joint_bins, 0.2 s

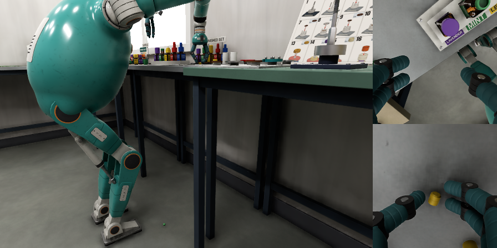R joints 134 42 -104 75 116 -77 77, 581 -54 884, -1 -1 -100, 92 -39 -1, 22, tips 0 -20 145, 12 19 146, -12 19 146. L joints 133 78 -67 121 -58 101 -51, 380 170 1037, 0 0 -100, -64 -77 0, 60, tips 0 40 146, 12 -37 147, -12 -38 147. Torso joints 370. Base. Camera -270 -1100 883, 56 78 -28, 81 -58 -2

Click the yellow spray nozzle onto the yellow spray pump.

126 128 128 129 126 130 129 45 128 128 128 128 128 128 128 128 128 128 128 128 128 128 128 128 122 128 128 128 128 128 128 128 128 128 128 128 128 128
